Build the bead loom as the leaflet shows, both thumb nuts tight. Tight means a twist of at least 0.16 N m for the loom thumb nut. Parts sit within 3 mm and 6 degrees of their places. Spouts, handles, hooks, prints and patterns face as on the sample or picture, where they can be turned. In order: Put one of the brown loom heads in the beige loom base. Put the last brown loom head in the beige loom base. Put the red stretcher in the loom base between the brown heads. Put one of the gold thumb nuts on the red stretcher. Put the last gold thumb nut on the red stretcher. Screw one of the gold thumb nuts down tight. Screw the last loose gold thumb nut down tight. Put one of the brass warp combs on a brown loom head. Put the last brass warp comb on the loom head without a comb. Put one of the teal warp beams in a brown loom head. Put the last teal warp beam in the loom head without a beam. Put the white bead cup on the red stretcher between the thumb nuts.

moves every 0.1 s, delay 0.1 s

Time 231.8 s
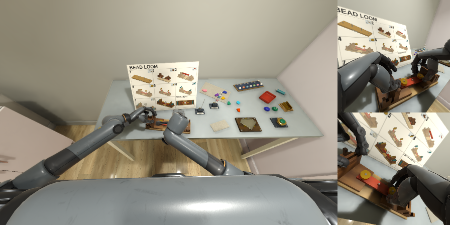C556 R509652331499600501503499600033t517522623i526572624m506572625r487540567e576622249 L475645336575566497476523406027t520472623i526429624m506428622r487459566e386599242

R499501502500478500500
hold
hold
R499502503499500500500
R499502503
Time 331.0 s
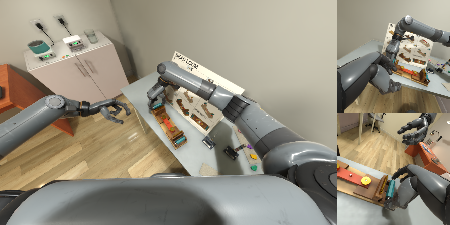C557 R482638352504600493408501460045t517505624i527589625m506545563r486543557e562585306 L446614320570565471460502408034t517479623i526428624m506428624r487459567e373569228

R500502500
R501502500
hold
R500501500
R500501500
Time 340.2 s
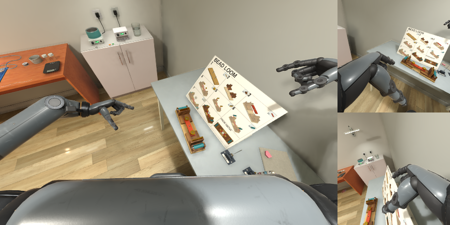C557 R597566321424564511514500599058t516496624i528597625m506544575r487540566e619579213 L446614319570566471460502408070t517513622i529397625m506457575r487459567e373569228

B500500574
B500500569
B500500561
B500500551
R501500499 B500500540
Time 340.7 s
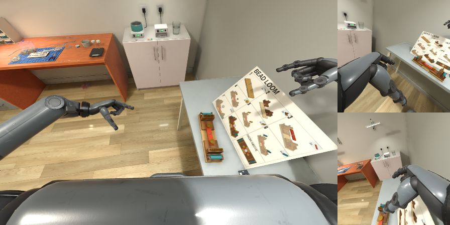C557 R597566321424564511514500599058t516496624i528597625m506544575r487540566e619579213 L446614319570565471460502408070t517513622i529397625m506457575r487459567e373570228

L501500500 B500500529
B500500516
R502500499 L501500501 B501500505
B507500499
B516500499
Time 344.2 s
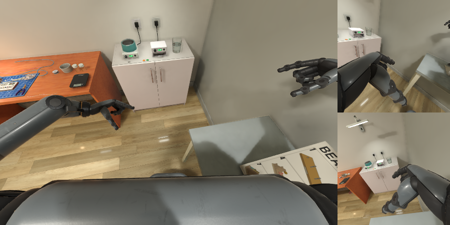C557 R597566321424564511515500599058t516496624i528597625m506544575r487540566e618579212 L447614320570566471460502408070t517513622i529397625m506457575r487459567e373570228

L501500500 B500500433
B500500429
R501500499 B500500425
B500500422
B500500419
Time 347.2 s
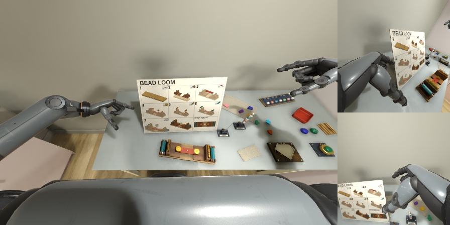C557 R597566321424564511515500599058t516496624i528597625m506544575r487540566e618579212 L446614320570566471460502408070t517513622i529397625m506457575r487459567e373570228

B500500500
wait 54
L499503508t500490502i500503501
L497506517t500484502i499509501
L496509528499500501500t500484501i499511500
L495512538499500502500t500488500i499510499
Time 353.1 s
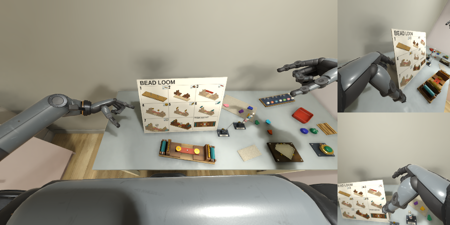C557 R597566321424564511515500599058t516496624i528597625m506544575r487540566e618579213 L446616325570565471460502408054t517501624i528404626m506457575r487459567e373573235

L495514545498499502500t500489500i499508499
L497515549498499502500i499511500
L501516551498499503500t500493500i499511500
L506517550498499504500t500497500i500505500
L513517549498499504500i500504500
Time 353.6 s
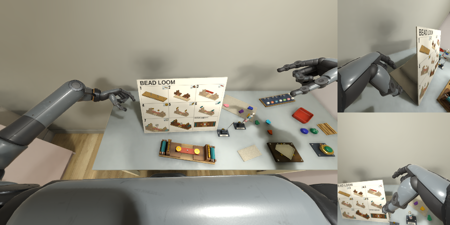C557 R597566321424564511515500599058t516496624i528597625m506544575r487540566e619579212 L445624350567567468461496408032t517487624i527421625m506457575r487459567e382585259

L520517547498499503500
L527517544498499503500t500498500
L531517540498499503500t500495499i499506499m500500499r500500499
L530517536499498503500t500499500i500501500m500499500r500501500
L526517531i500499500
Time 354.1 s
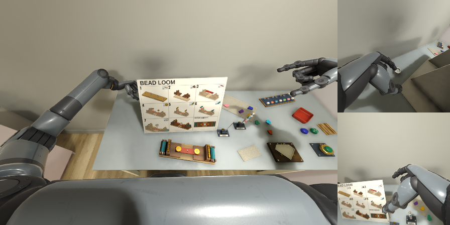C557 R597566321424564511515500599058t516496624i528597625m506544575r487540566e618579212 L458633373564568465461489408026t517483623i526426624m506456575r487459566e399590283

L520517523500499501500r500500501
L514517515500499501500
L507513509500499501500i500499500m500501500
L502508503
hold
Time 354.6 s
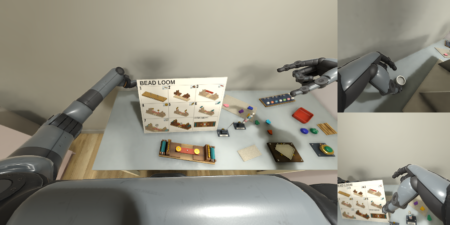C557 R597566321424564511515500599058t516496624i528597625m506544575r487540566e618579212 L466641383563569465462487408028t517485624i526423625m506456575r487460567e410590291

hold
L500500500
hold
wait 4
L500499500
Le498497501
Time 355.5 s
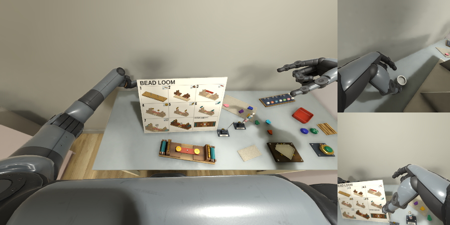C557 R597566321424564511515500599058t516496624i528597625m506544575r487540566e618579212 L466642383563569465463488408028t517485624i526423625m506457575r487460567e410591291

hold
hold
hold
L503501498
L508503495
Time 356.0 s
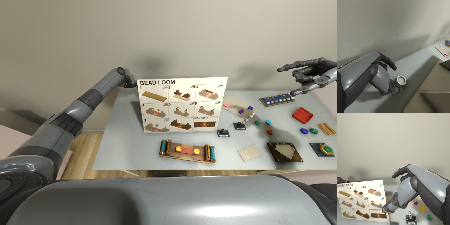C557 R597566321424564511515500599058t516496624i528597625m506544575r487540566e618579212 L467642383563569465463488408028t517485624i526423625m506457575r487460567e410590291

L513506493
L515509493
L511513495
L506516497
L502515499
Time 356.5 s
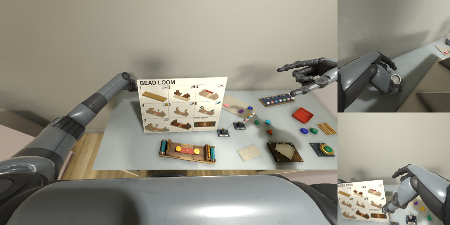C557 R597566321424564511515500599058t516496624i528597625m506544575r487540566e618579212 L473648380563569465463487408028t517485624i526423625m506457575r487460567e411593289

L500511500
hold
hold
hold
Lt500494500i500504500
hold
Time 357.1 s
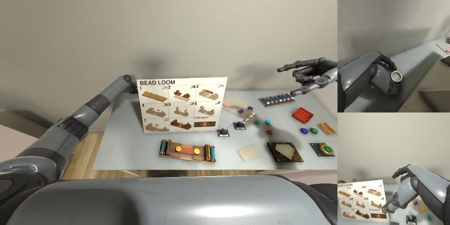C557 R597566321424564511515500599058t516496624i528597625m506544575r487540566e618579212 L473650380563569465463487408028t517485624i526423625m506457575r487460567e413594290

Li500505500
Lt500495500i500504500
Lt500496500i500504500
Lt500495500i500504500
Lt500495500i500504500
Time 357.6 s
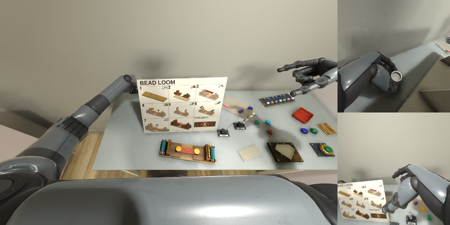C557 R597566321424564511515500599058t516496624i528597625m506544575r487540566e618579212 L473650380563569465463487408018t517477624i526430625m506457575r487460567e413594290

Lt500496499r500500499
Lt501490497i499510497m500500497r500500497
Lt502483495i499517495
Lt502483495i499517494m500500497r500500497
Lt503482495i499518494m500500497r500500497
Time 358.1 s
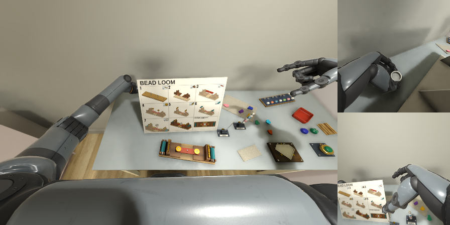C557 R597566321424564511515500599058t516496624i528597625m506544575r487540566e618579212 L473650380563569465463487408014t516474623i525432625m506457572r487460564e413594290

Lm500500497r500500497
Li499517495m500500497r500500497
Lm500500497r500500497
L500498500
L500493499m500500497r500499497
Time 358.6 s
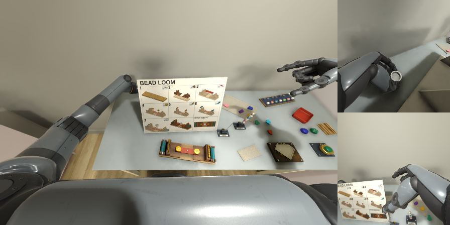C557 R597566321424564511515500599058t516496624i528597625m506544575r487540566e618579212 L473650380563569465463487408013t515474623i525432624m506456567r487460559e412594289

L497487497500501500500
L492481492500502500500
L482477484500504500500t505482496m500499498r500499499
L471476474500508499500
L464477467500510499500e468489479
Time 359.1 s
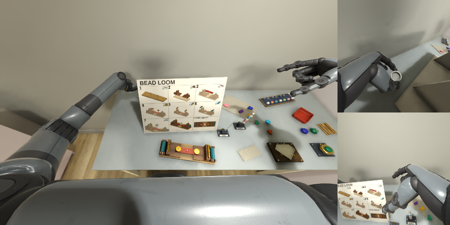C557 R597566321424564511515500599058t516496624i528597625m506544575r487540566e618579212 L465640373561569461457488411014t516474623i525432625m506456564r487458557e402592284

L464478464499510499500e468487477
L467480461499511499500
L470481457499511499500
L474482454499511500500
L478484451499510500500
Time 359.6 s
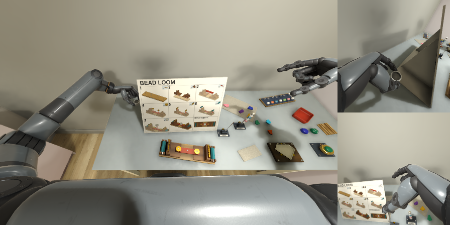C557 R597566321424564511515500599058t516496624i528597625m506544575r487540566e618579212 L448629351552569451441488420014t516474624i525432625m506455564r487458557e386585269

L483485449499510499500
L487486447499510499500
L496488447499510500500e482479468
L508489448499509500500e485478472
L521490452499508500500
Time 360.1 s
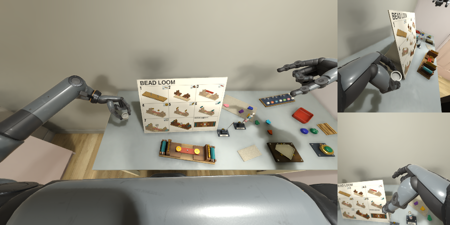C557 R597566321424564511515500599058t516496624i528597625m506544575r487540566e619579213 L443623323543570442429487431014t516474624i525432625m506455564r487458557e376575251

L533492457499507500500
L542493465499506500500
L548495472499504500500
L552497478500503500500
L554498481
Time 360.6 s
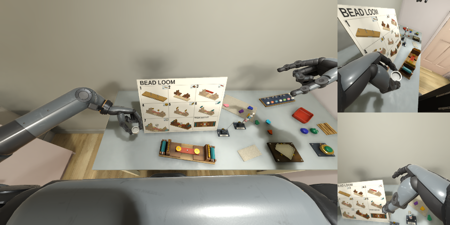C557 R597565321424564511515500599058t516496624i528597625m506544575r487540566e618579213 L463620306537569438423486438014t516474624i525432625m506455564r487458557e374573248

L554498484500501500500
L554499486500501500500
L554501487501501500500
L555504488501501500500
L554508488501501500500
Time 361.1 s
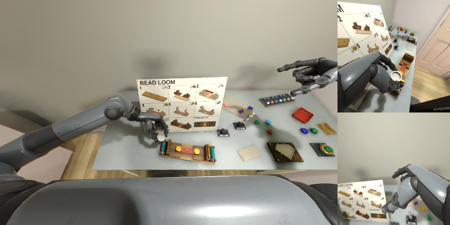C557 R597565321424564511515500599058t516496624i528597625m506544575r487540566e619579212 L493620297534570437421485441014t516474624i525432625m506455564r487458557e382584259

L553512488
L549518489501500500500
L541525491501500500500
L528528493
L515527496500500500500
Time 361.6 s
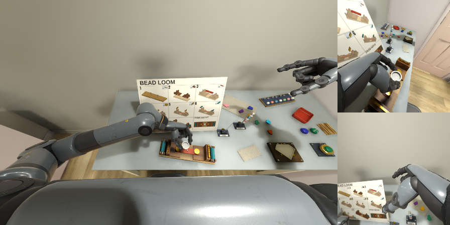C557 R597566321424564511515500599058t516496624i528597625m506544575r487540566e618579212 L519631291533570437420486442014t516474624i525432625m506455564r487458557e400602270

L507522499
L502514500
L500507500
hold
hold
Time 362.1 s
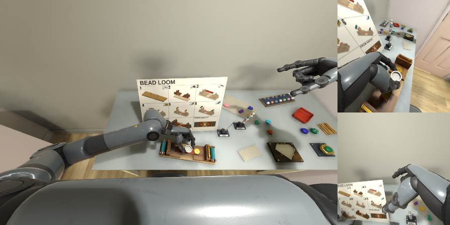C557 R597565321424564511515500599058t516496624i528597625m506544575r487540566e618579212 L522638290533570437420486442014t516474624i525432625m506455564r487458557e403604269

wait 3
L500501500
L500504501
L500505501
L500505500
L500505500501500501500
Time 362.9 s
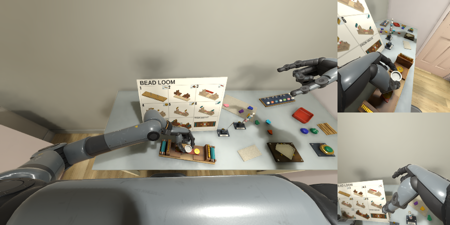C557 R597565321424564511515500599058t516496624i528597625m506544575r487540566e618579212 L522640291533570437420485442014t516474624i525432625m506455564r487458557e403605269

L500505500
L500504500
L500504500
L500505500
L500505500
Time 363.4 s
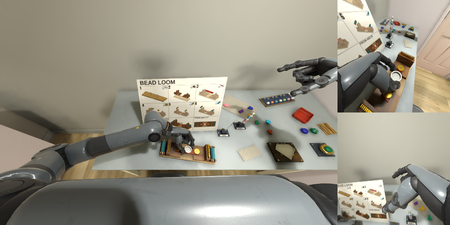C557 R597565321424564511515500599058t516496624i528597625m506544575r487540566e618579212 L522642291532571437420485442014t516474624i525432625m506455564r487458557e404605269

L500505500
hold
L500500500
hold
L500500500
